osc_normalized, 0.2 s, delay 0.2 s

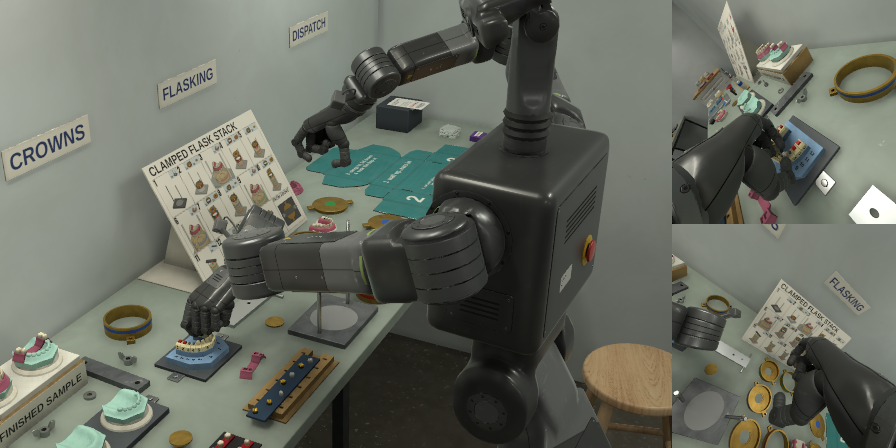R 454 -210 301, 0 0 -100, 100 0 0, 28, tips 16 17 107, 16 77 108, 6 43 74, -10 40 66, -21 39 60. L 539 60 41, 3 7 -100, -29 -95 -8, 5, tips 18 -32 107, 18 -61 108, 6 -43 74, -10 -40 66, -22 -39 59. Base. Camera -383 1159 944, 46 -78 -43, -86 -51 0

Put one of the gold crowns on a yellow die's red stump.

[0.001, -0.003, -0.001, 0.000, 0.000, 0.000, 0.42, 0.000, 0.000, 0.000, 0.000, 0.000, 0.000, 0.000, 0.000, 0.000, 0.000, 0.000, 0.000, 0.000, 0.000, 0.000, -0.100, 0.044, 0.051, -0.001, 0.007, -0.043, 0.89, 0.000, 0.000, 0.000, 0.000, 0.000, 0.000, 0.000, 0.000, 0.000, 0.000, 0.000, 0.000, 0.000, 0.000, 0.000, 0.000, 0.000, 0.000]
